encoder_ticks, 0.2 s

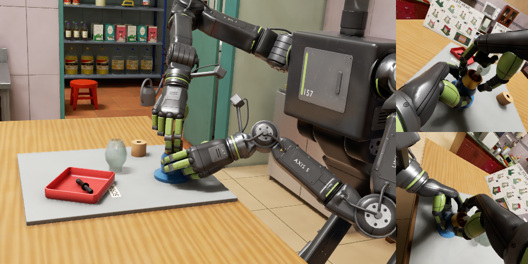R joints 115 42 -122 111 -90 34 -160, 477 -94 95, 0 0 -100, 65 76 0, 40, tips 15 17 124, 24 70 125, 7 72 126, -10 40 66, -22 39 59. L joints 26 14 -52 116 -4 -62 106, 474 -87 53, 30 -81 -50, -94 -34 0, 52, tips 16 -13 124, 24 -81 125, 6 -79 125, -10 -43 56, -22 -42 51. Torso joints 372. Base. Camera 1033 852 459, -52 -80 -29, -85 53 7
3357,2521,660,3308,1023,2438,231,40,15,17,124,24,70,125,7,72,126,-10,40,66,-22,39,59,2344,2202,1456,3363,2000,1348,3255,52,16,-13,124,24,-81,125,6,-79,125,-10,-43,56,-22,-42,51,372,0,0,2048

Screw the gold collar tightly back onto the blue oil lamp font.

3357,2522,660,3309,1022,2438,231,21,16,34,121,23,63,124,6,64,122,-10,40,64,-21,39,59,2345,2202,1456,3362,2001,1348,3255,37,20,-53,113,22,-62,122,6,-62,120,-10,-42,56,-21,-41,51,372,0,0,2048
